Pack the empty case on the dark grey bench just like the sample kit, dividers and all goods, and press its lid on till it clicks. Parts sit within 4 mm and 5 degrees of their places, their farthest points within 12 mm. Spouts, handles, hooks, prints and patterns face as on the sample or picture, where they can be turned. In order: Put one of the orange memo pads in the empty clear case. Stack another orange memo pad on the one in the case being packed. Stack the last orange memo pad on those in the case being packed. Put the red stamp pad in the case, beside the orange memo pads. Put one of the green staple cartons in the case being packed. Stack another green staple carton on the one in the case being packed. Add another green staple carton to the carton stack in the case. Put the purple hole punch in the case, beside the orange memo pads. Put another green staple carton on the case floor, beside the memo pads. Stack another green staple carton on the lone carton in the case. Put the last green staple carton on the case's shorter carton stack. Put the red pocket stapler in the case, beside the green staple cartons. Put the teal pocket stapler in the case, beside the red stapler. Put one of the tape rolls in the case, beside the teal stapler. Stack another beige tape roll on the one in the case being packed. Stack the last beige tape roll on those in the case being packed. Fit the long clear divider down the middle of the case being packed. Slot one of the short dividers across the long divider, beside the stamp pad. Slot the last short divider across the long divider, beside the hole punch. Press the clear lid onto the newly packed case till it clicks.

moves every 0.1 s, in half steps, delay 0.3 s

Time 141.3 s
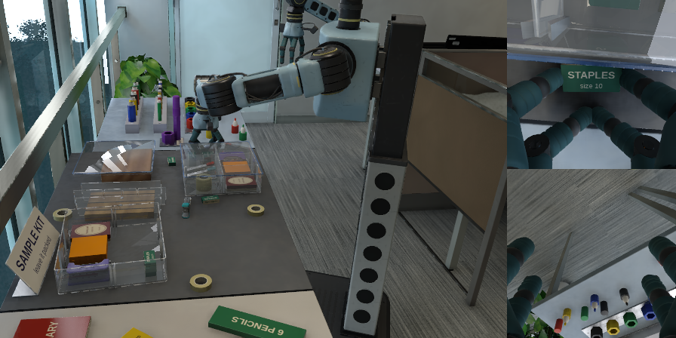C525 R540598708500600500458500409090t519447631i519553631m481553631r481447631e607577720 L466659624500600500403500476040t519528630i519471631m481495630r481506630e483590551

L501402488500502500500
L495406472500508500500
L492424452500516500500
L488448425500524500500
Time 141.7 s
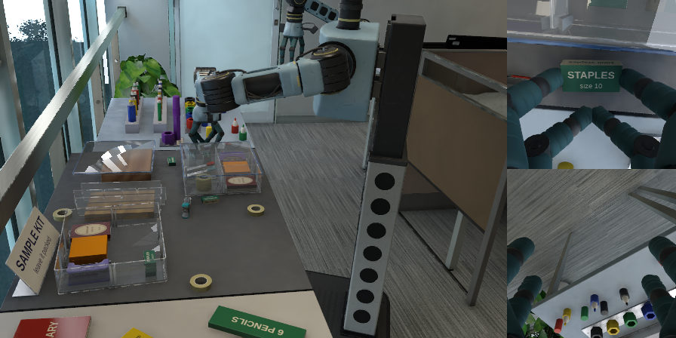C525 R540598708500600500458500409090t519447631i519553631m481553631r481447631e607577720 L465649624500600500403500476040t519528630i519471631m481495630r481506630e482585549

L483470399498532500500
L478486377498538498500
L477494359498544498500
L475498349500546498500
